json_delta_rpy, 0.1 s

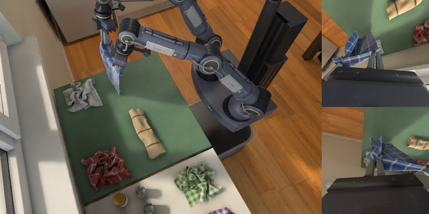R 565 -330 1091, 22 6 -97, -27 96 0, 8. L 568 -149 1099, 30 -21 -93, 56 83 0, 3. Base. Camera 651 490 1867, -19 -44 -88, -90 44 -3

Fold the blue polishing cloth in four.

{"right": {"position": {"x": 0.1, "y": -1.4, "z": -2.1}, "rotation": {"roll": 0.1, "pitch": 0.3, "yaw": -2.8}, "grip": 0.05}, "left": {"position": {"x": -0.7, "y": -2.2, "z": 0.0}, "rotation": {"roll": -0.5, "pitch": -0.8, "yaw": -0.2}, "grip": 0.04}}
